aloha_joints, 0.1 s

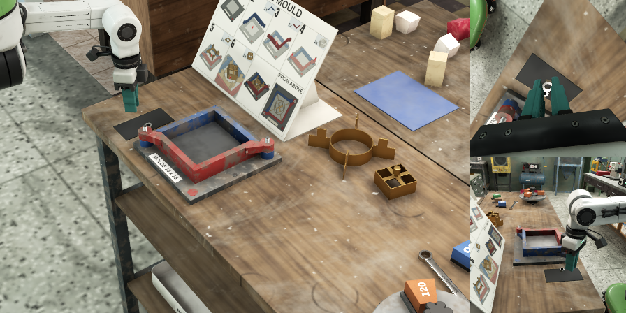R joints -84 73 100 91 -72 -80 31, 718 258 60, 0 0 -100, 67 75 0, 16. Torso joints 527. Base. Camera 30 -1167 1164, 44 63 -63, 81 -58 -1
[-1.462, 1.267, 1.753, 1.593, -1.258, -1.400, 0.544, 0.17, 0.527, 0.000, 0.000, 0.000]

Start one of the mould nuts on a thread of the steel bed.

[-1.469, 1.269, 1.720, 1.616, -1.259, -1.439, 0.364, 0.00, 0.527, 0.000, 0.000, 0.000]
